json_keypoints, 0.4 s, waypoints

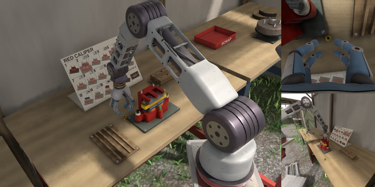R 565 -491 867, 1 0 -100, 83 55 0, 42, tips 18 -34 147, 18 24 147, -18 24 147, -18 -26 147. Base. Camera 420 529 1752, 4 -79 -61, -100 -1 -5
{"arm": {"points": [564.0, -490.7, 987.2, 539.0, -508.0, 867.1, 590.2, -473.9, 867.3], "thumb": [18.4, -33.6, 146.7], "index": [18.4, 23.9, 146.9], "middle": [-18.4, 24.3, 146.8], "ring": [-18.4, -25.7, 147.1]}, "base": [0.0, 0.0, 0.000]}

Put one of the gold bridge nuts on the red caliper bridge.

{"arm": {"points": [563.3, -490.6, 979.7, 552.4, -499.1, 859.6, 576.1, -483.3, 859.7], "thumb": [18.4, -12.7, 141.7], "index": [18.4, -0.6, 137.9], "middle": [-18.4, -1.1, 137.8], "ring": [-18.4, 0.5, 138.1]}, "base": [-0.1, -0.1, 0.000]}
